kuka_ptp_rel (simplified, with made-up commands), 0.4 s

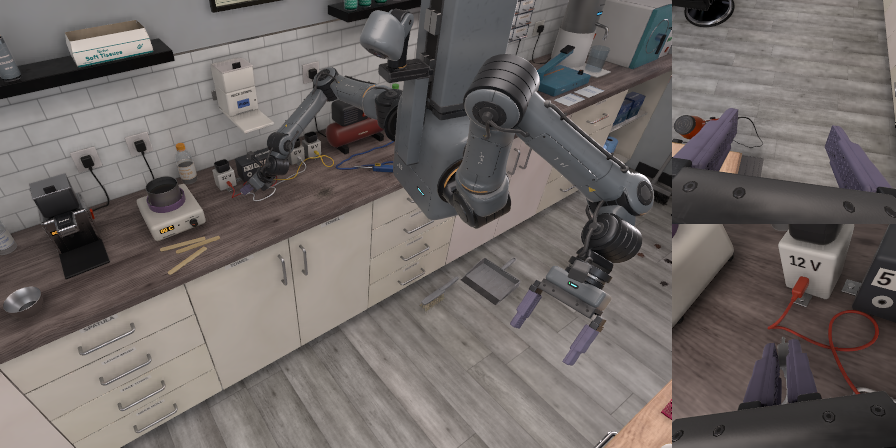R joints 80 76 -111 106 -33 -52 -38, 512 -526 50, 57 -46 -68, -63 -77 -1, 13. L joints 160 12 55 137 78 24 -66, 121 581 387, 62 27 -74, 26 -96 -14, 94. Torso joints 768. Base. Camera 601 893 1047, -23 -72 -65, -95 32 -2

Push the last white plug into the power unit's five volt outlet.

R: PTP_REL {A1 -7.13, A2 -8.72, A3 12.21, A4 -11.11, A5 -39.05, A6 -5.03, A7 46.19}
R: GRIP(0.0)
L: PTP_REL {A1 0.00, A2 0.02, A3 -0.04, A4 0.07, A5 -0.02, A6 0.03, A7 -0.10}
